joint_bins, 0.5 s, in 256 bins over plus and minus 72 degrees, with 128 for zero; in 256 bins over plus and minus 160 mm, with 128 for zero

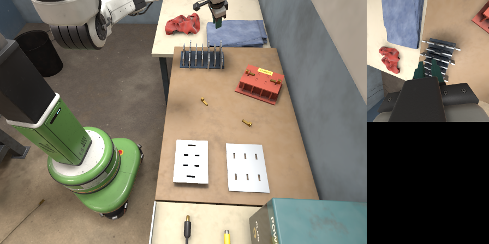R joints -96 72 74 81 -51 -91 -6, 663 522 226, 7 36 -93, 47 -83 -28, 20. Torso joints 563. Base. Camera 699 -463 823, -13 55 -83, 98 18 -3

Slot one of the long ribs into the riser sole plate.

140 120 119 116 145 126 76 56 128 128 128 128
